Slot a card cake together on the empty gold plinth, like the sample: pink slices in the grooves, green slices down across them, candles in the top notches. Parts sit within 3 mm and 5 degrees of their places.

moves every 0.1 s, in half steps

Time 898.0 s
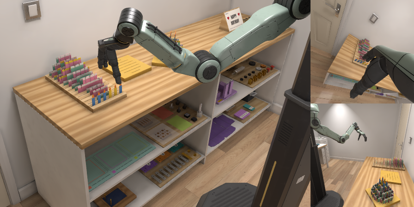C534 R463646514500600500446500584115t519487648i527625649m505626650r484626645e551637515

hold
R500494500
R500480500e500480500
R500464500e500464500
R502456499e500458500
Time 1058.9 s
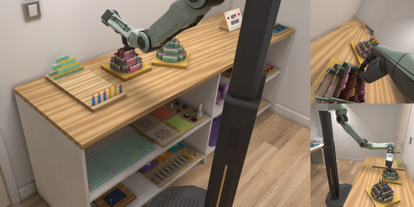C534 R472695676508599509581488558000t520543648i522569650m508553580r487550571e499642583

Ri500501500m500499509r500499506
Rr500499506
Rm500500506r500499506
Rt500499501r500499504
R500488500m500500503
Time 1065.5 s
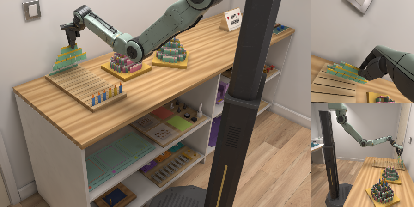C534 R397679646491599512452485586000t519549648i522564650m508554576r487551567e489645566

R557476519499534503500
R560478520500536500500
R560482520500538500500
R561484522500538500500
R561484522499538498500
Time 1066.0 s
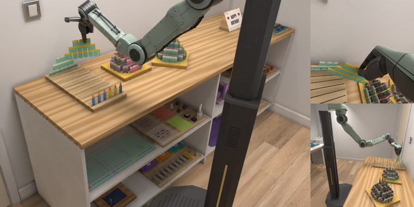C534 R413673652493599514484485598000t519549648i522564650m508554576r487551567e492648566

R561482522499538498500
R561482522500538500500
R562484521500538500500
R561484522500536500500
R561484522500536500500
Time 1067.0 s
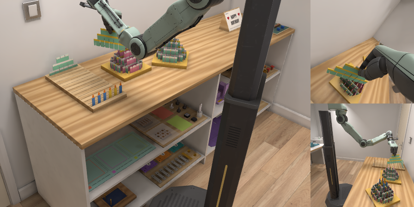C534 R447664664502599515552486584000t519549648i522564650m508554576r487551567e493644573

R561484522500536500500
R561486522497536499500
R561492522497536499500
R554504519500534500500
R545516516500528500500
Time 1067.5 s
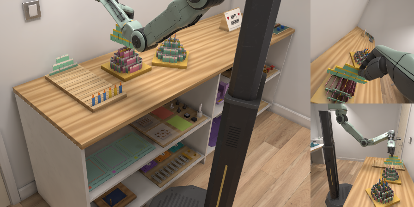C534 R464662670506599513578488562000t519549648i522564650m508554576r487551567e494640581

R526524509500516500500
R509528503
R502520499
hold
hold
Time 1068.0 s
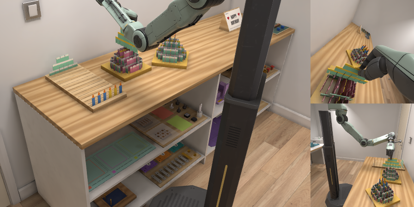C534 R467667671507599512582488556000t519549648i522564650m508554576r487551567e495640582

R500502500
R500506500498498501500
R500516500
R500524500
R500532500
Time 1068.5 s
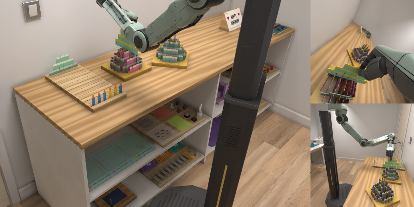C534 R468670671506599512582488557000t519549648i522564650m508554576r487551567e496641581

R500536500
R500540500t504516494i502486495r500501500
R500540500
R501540497
R499540498
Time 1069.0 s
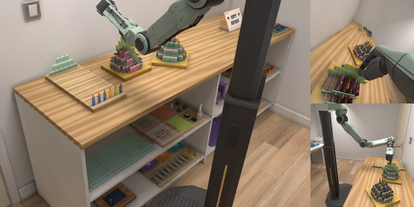C534 R468681671506599512582488557000t520550648i522565650m508554576r487552567e497643580

R500542500
R500540500
R500538500
R500536500
R500530500
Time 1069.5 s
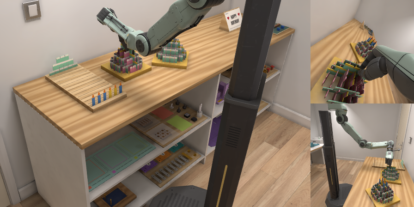C534 R467692671506599511582488557000t520550648i522565650m508554576r487552567e498644579

R500522500
R500512500
R500504500
hold
hold
Rt502507498i501492498
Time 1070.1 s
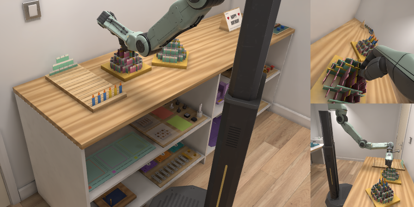C534 R467696671506599512582488557000t520550648i522565651m508554576r487552567e498644579

Rt500499500i500499500
Ri500501500
hold
Rt501500500i500501500
Ri500501500
Rt500496499i499504499
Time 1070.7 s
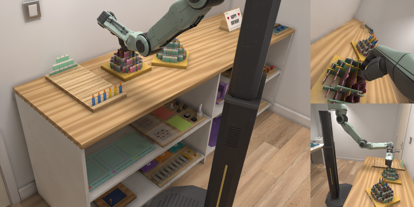C534 R467695671506599512582488557000t520547649i522567651m508554576r487552567e498644579

Rt500496499i499505499
Ri499504500
Rt500498500i500501500m500498504r500498505
Rt500499501m500499504r500496508
Rm500499509r500497508
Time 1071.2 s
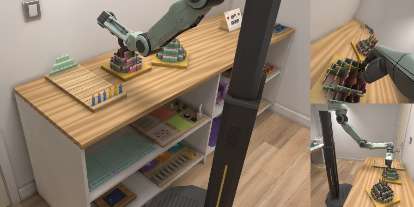C534 R467695671506599512582488557000t519543648i522571650m508553579r487549573e498644579

Rr500499506
Rm500500504r500500504
Rm500500503r500500503
R500488500m500500503r500500502
R500468500r500500502
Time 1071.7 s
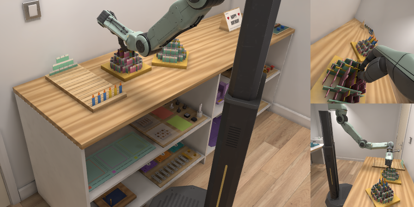C534 R467694671506599512582488557000t519543649i522570650m508552587r487548579e498644579

R491454497500494500500m500500503
R471450493501484502500
R453458491501476502500
R441476487501470502500
R435492486499466503500
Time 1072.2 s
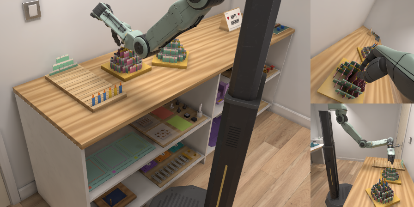C534 R456683668502599513568489572000t519543649i522570650m508552589r487548580e496645576

R435498486499464503500
R436500488501464504500
R435500486501464504500
R433500487501464504500
R433500487502464503500
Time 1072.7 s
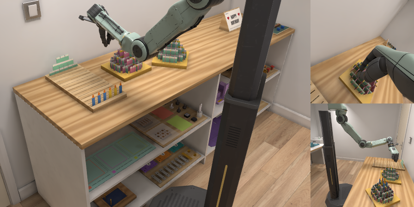C534 R437683665495599513540490591000t519543649i522570650m508552589r487548580e495647572

R434502489502464503500
R436500488501466504500
R436500488499466503500
R433500487501464504500
R433500487501464504500
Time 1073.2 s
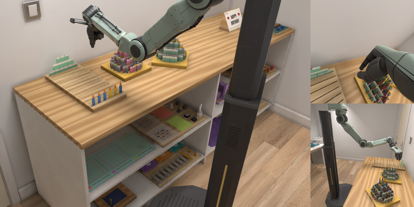C534 R419684661489599510507490599000t519543649i522570650m508552590r487548580e492646570

R434500489501464504500
R434500489501464504500
R436500488501466504500
R434500489501466504500
R434502489501464504500
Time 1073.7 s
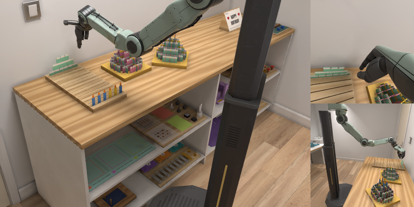C534 R400684657484598506474490596000t519543649i522570650m508552590r487548580e488642572

R434504489501464504500
R434506489501464504500
R437512489498466504500
R446522491498472504500
R462530494501480504500
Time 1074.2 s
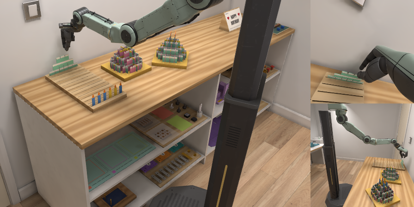C534 R383688654480598500446489584000t519543649i522570650m508552590r487548580e482632577

R484534498501490502500
R498524501
R501510502
hold
hold
R502502499
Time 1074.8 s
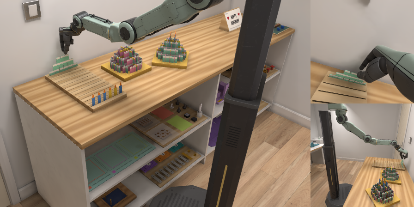C534 R382692654480598500444489582000t519543649i522570650m508552590r487548580e480630578

hold
hold
R500516500
R499534498
R499536498
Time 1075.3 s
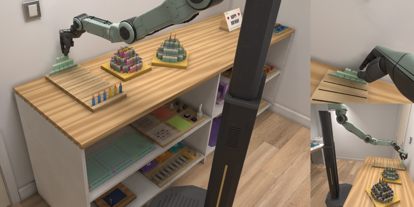C534 R382696654480598500444489582000t519543649i522570650m508552590r487548580e480629578

R498526501
R500514500
hold
hold
Rt500502500
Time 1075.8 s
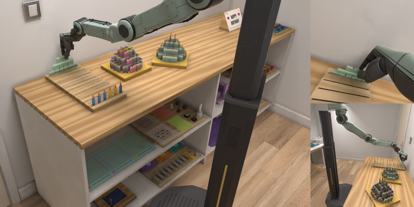C534 R382699654480598500444489582000t519543649i522570650m508552590r487548580e479628579

Rt500505500i500496500
hold
Rt500505500i500496500
R500498500t500504500i501496500
R500492500t500500499i500498500
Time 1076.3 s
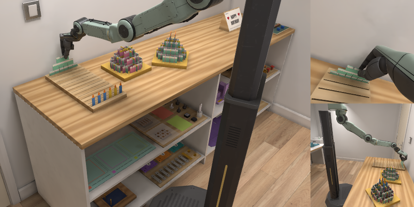C534 R382699654480598500444489582000t519548649i522567650m508552590r487548580e479628579

R500484500t501505498i501494498m500500499r500500499
R500478500t501511496i502489496m500500496r500500496
R500472500t502516494i503486494
R500460500m500500496r500500496
R500450500i502487495m500500496r500500497
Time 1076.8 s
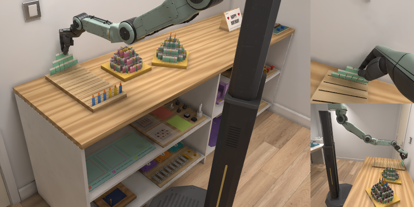C534 R382692654480598500445489582000t520550648i523565650m508552586r487548576e480630578

R500454500t501514495m500500496r500500497
R500464500m500500496r500500497
R500480500m500500496r500501497
hold
Rm500500496r500501497
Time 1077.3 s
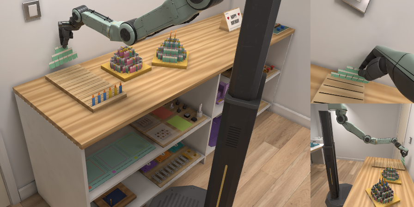C534 R382684654480598500444489582000t519550648i523565650m508553579r487549571e481631577

hold
R503498501t502513496m500501497r500501497
R513484501500506500500
R524468503498514501500
R539464505499522503500t502513495m500501500r500501499
